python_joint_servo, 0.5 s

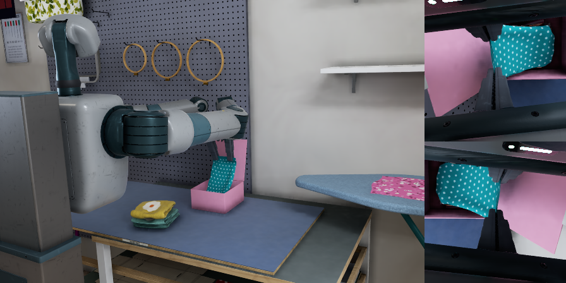R joints 84 6 -76 45 70 -76 -53, 874 -49 219, 32 11 -94, 95 -1 32, 2. L joints 84 3 -75 42 69 -76 -52, 875 27 216, 32 -11 -94, -95 -3 -32, 2. Torso joints 664. Base. Camera -724 -905 657, 84 50 -20, 50 -86 -4
right.servo_j([1.468, 0.109, -1.321, 0.781, 1.218, -1.329, -0.922])
right.gripper.move(0.002)
left.servo_j([1.465, 0.058, -1.309, 0.725, 1.205, -1.325, -0.914])
left.gripper.move(0.002)
torso.move(0.664)
base.move(0.000, 0.000, 0.000)

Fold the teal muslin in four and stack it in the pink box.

right.servo_j([1.447, 0.081, -1.328, 0.712, 1.178, -1.244, -0.948])
right.gripper.move(0.000)
left.servo_j([1.445, 0.026, -1.316, 0.646, 1.166, -1.238, -0.945])
left.gripper.move(0.000)
